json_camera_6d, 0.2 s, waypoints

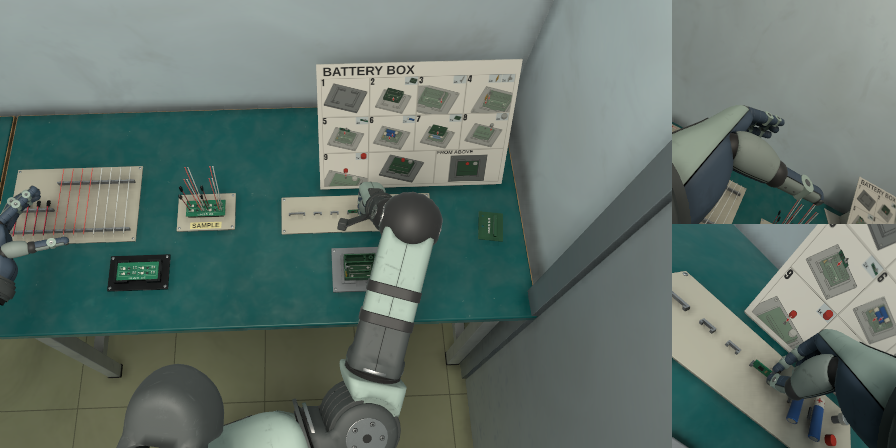R 56 -34 1382, -18 40 90, -4 -92 40, 0, tips 13 33 104, 14 48 105, 5 37 59, -8 34 53. L -457 -11 976, 80 -51 33, 58 79 -20, 81, tips 13 10 103, 18 -89 104, 3 -89 105, -11 -90 102. Base. Camera 1279, 0 -40 -92
{"right": {"position": [0.056, -0.034, 1.382], "rotation": [-0.983, -0.033, -0.179, -0.042, -0.916, 0.398], "gripper": 0.000, "thumb": [0.013, 0.033, 0.104], "index": [0.014, 0.048, 0.105], "middle": [0.005, 0.037, 0.059], "ring": [-0.008, 0.034, 0.053]}, "left": {"position": [-0.457, -0.011, 0.976], "rotation": [0.158, -0.347, -0.925, 0.581, 0.790, -0.197], "gripper": 0.081, "thumb": [0.013, 0.010, 0.103], "index": [0.018, -0.089, 0.104], "middle": [0.003, -0.089, 0.105], "ring": [-0.011, -0.090, 0.102]}, "base": [0.000, 0.000, 0.000]}

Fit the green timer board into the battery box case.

{"right": {"position": [0.056, -0.038, 1.374], "rotation": [-0.983, -0.032, -0.179, -0.042, -0.916, 0.399], "gripper": 0.000, "thumb": [0.013, 0.036, 0.103], "index": [0.014, 0.044, 0.104], "middle": [0.005, 0.037, 0.057], "ring": [-0.008, 0.034, 0.051]}, "left": {"position": [-0.457, -0.011, 0.976], "rotation": [0.158, -0.345, -0.925, 0.581, 0.790, -0.196], "gripper": 0.081, "thumb": [0.013, 0.010, 0.103], "index": [0.018, -0.089, 0.104], "middle": [0.003, -0.089, 0.105], "ring": [-0.011, -0.090, 0.102]}, "base": [0.000, 0.000, 0.000]}
